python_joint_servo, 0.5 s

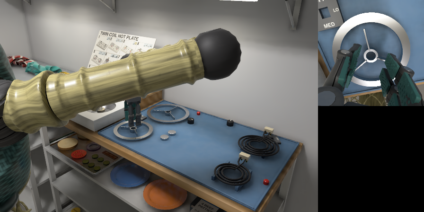R joints 114 48 62 128 -83 -73 104, 573 -153 928, 0 0 -100, -49 -87 0, 46. Torso joints 615. Base. Camera -146 -884 1444, 71 58 -41, 63 -77 0
arm.servo_j([1.981, 0.840, 1.086, 2.227, -1.455, -1.275, 1.821])
arm.gripper.move(0.046)
torso.move(0.615)
base.move(0.000, 0.000, 0.000)

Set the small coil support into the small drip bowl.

arm.servo_j([1.957, 0.830, 1.057, 2.224, -1.495, -1.242, 1.831])
